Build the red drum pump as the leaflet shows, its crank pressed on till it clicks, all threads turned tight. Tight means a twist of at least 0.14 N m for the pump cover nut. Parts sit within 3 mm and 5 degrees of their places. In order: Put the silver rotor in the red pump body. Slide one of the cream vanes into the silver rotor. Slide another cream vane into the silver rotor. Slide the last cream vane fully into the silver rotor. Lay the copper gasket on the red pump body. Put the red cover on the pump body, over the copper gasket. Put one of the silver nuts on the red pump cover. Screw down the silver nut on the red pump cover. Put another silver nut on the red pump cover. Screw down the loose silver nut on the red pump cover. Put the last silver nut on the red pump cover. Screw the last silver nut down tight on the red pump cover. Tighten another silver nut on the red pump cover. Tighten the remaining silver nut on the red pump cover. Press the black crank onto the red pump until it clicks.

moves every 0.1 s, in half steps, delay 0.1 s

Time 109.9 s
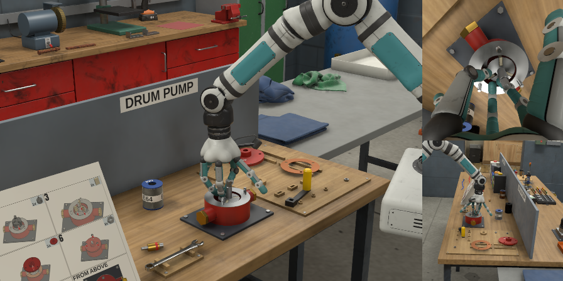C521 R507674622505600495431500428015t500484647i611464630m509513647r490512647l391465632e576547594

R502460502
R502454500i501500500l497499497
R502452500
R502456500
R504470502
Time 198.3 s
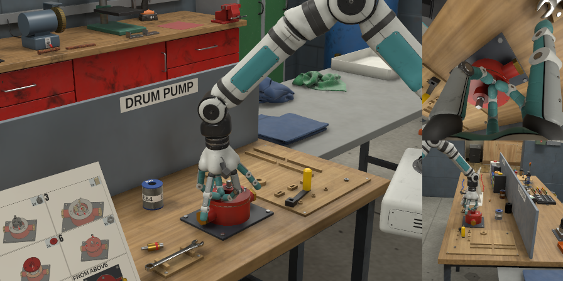C521 R507674607508600504430503571008t500488633i600468640m508510633r493510633l401468641e576545585

Ri495501503l504501502
R502498500500500500500i495502503l504501502
Ri496501502l504501502
Rt500505496i499500501m496497497r503495496
Rt500502499i502499499m499499499r501498499l499500500
R502498500500490500500t500499500m500501500r500501500l498499499
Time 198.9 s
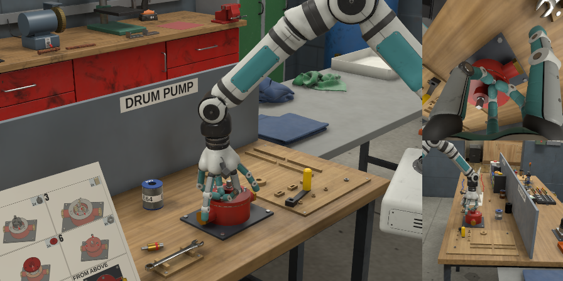C521 R507674607508600504430503571008t500488633i595469643m508510633r493510633l407470643e576545585

R502498500500456500500m501501500
R502500500500424500500t500498500r499501500
R504498500500410502500m501501500r499502500
R504498502500406502500t500499500r499501500
R504498502500404500500i502499498l497499498
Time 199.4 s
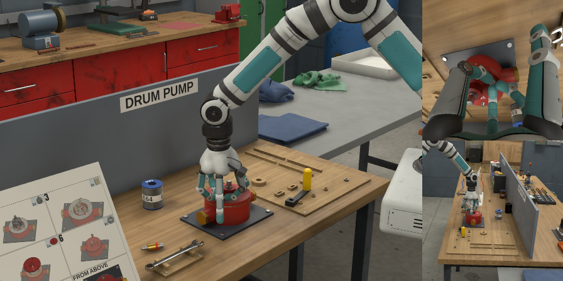C521 R506674607505600507405502530011t500486633i596469642m508511633r492511633l405469643e577544584

R504500500500406500500i509497494l490497493
R504498500500406500500i511497492l488496491
R504498502500412500500i511497492l488496491
R502498502500446500500i508498493l491497493
R502498502500482500500i507497493l494498495
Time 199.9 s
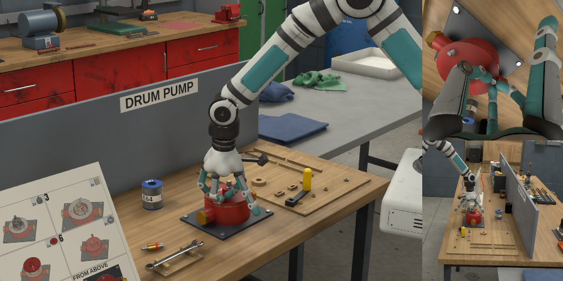C521 R507674607498600508417502445012t500486633i606466636m509511633r492512633l394465635e580542584

Ri504499497l496499497
Ri504499496
Rt500502500i504499496m498499500r501498500
R502498500500502500500t500505500m497496500r503495500
R502498500500510500500t500505500m497496500
